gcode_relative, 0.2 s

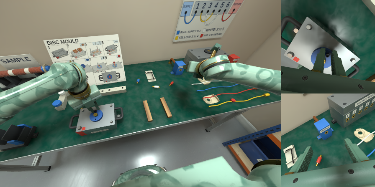R 553 -389 173, 76 -32 -56, -39 -92 -2, 77. L 453 155 87, 0 0 -100, 44 -90 0, 16. Base. Head -12 51. Camera 184 -16 487, 62 -13 -78, -21 -98 0

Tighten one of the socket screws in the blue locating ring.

T2 G91 G1 X-0.3 Y0.8 Z0.1 A0.1 B-0.1 C10.5 S0.0
